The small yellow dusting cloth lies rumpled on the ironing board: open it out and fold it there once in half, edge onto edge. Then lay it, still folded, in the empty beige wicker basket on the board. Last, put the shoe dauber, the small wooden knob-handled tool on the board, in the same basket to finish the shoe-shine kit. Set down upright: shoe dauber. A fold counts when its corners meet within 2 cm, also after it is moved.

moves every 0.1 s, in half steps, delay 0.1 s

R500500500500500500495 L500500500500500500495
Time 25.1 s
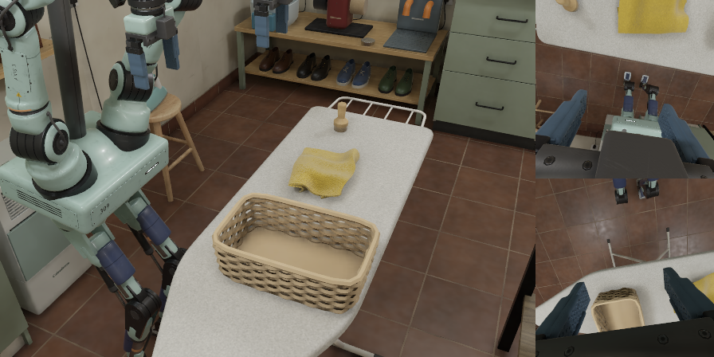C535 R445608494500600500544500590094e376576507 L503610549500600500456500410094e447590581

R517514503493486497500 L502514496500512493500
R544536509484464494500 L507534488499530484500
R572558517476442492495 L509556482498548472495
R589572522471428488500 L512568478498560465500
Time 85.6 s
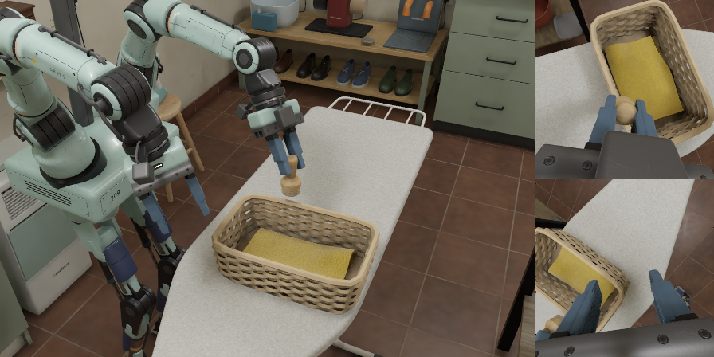C535 R465637416530595491409526469061e389579467 L511646460531585457418501443023e436590535

L470516390
L479512425498506501500
hold
hold
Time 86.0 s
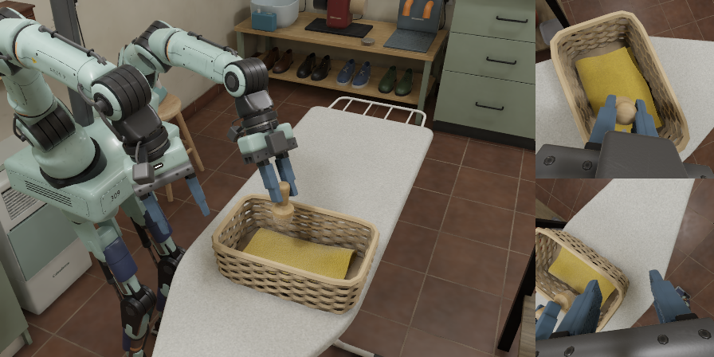C535 R465637416530595492409526469061e389579467 L507649443529585456416500445023e441605527

hold
hold
hold
L500528500
L500556500
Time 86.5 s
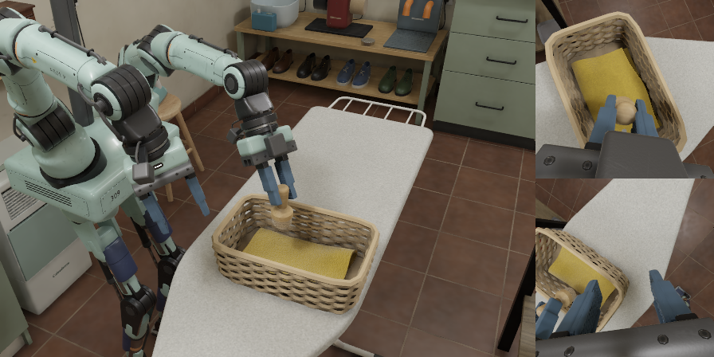C535 R465637416530595492409526469061e389579467 L507649442529585455416500446023e442607526

L500586500
L500594500e482514483
L500582500e486516486
L500564500
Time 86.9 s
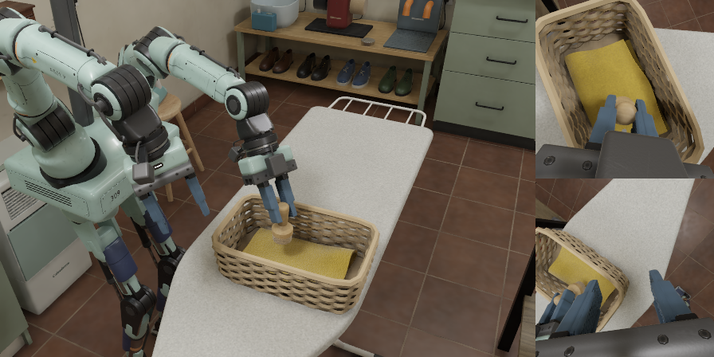C535 R465637416530595492409526469061e389579467 L507661442528585455416500446023e441608525

L501548502
L500538500
L498526501
hold
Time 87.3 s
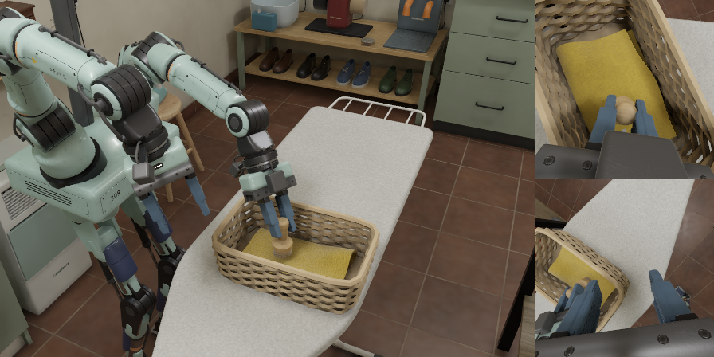C535 R465637416530595492409526469061e389579467 L507669442529585455416500446023e439610523

L500504500
hold
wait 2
L500502500
L500504500500500500510
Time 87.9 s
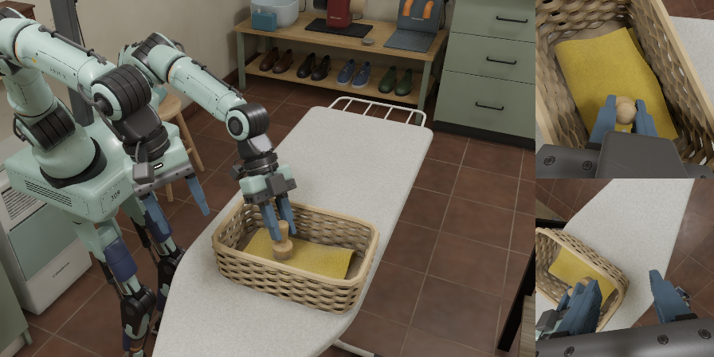C535 R465637416530595492409526469061e389579467 L507670442529585455416500446023e439610523

L500504500500500500506
L500502500500500500516
hold
hold
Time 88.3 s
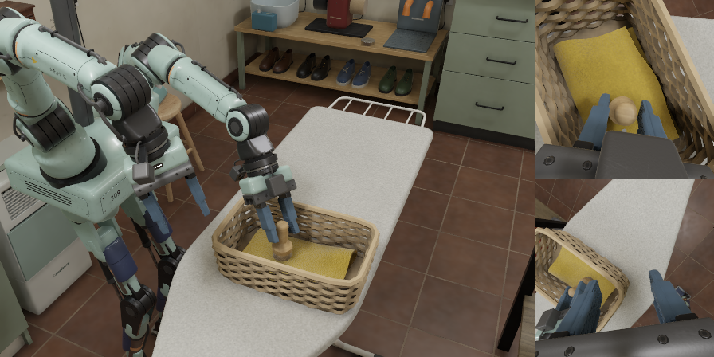C535 R465637416530595492409526469061e389579467 L507671442529585455416500446049e439610523

hold
L498496501
L493474512
L486448522
L479424533
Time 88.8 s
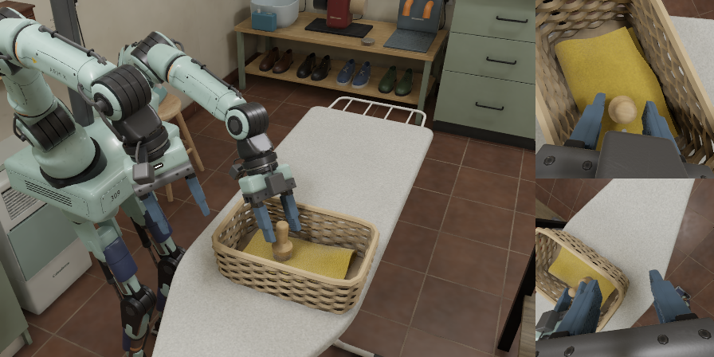C535 R465637416530595492409526469061e389579467 L506669443529585455416500446049e439610523

L473412539
L470410549
L464410558
L453410574
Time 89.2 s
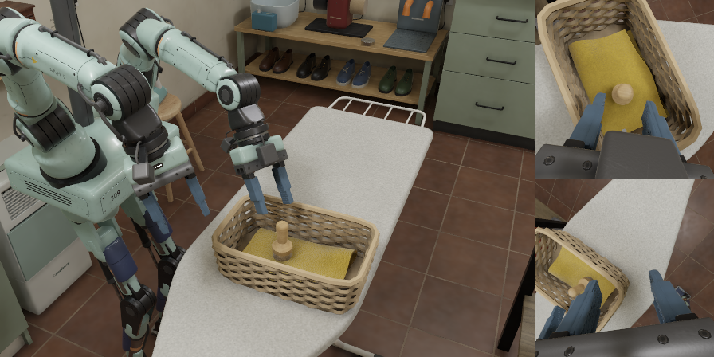C535 R465637416530595492409526469061e389579467 L502656449529585455416500446049e434598528

L445412587e431404570
L443420591e430412575
L447432583e439428571
L462456559
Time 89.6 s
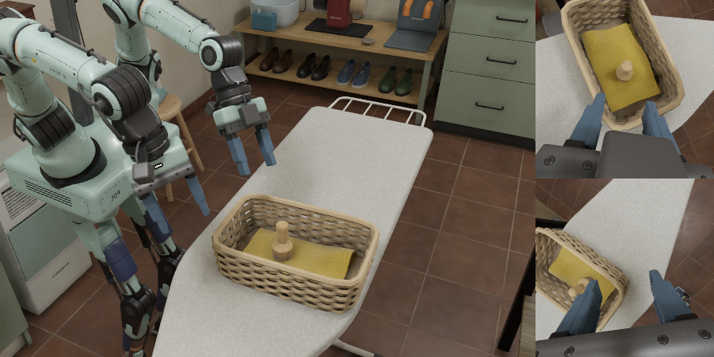C535 R465637416530595492409526469061e389578467 L494642462529584455416500446049e424583538

L481476532
L493492512
hold
hold
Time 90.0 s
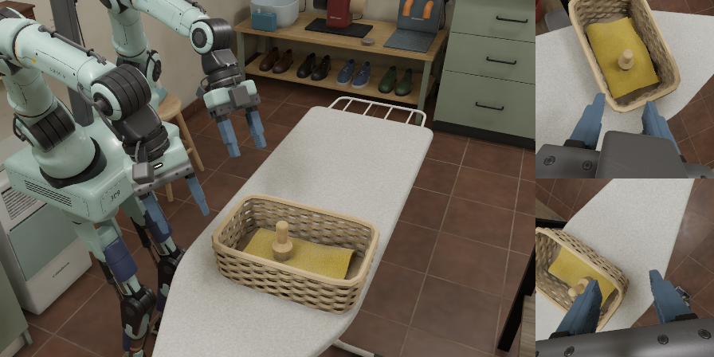C535 R465637416530595492409526469061e389579467 L490637468529585455416500446049e419577545

hold
hold
hold
R500500500
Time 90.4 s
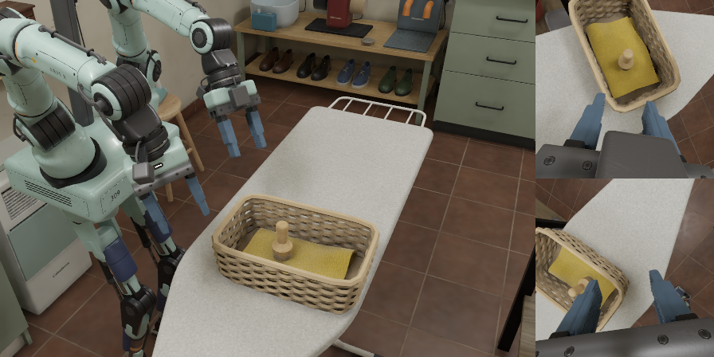C535 R465637416530595492409526469061e389579467 L490637468529585455416500446049e419577545

hold
hold
hold
hold
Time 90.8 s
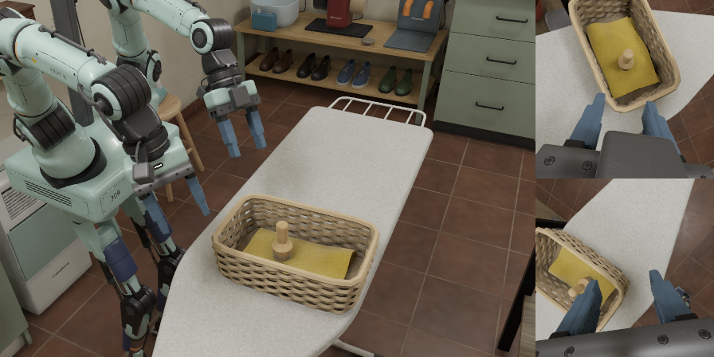C535 R465637416530595492409526469061e389579467 L490638468529585455416500446049e419577545

done
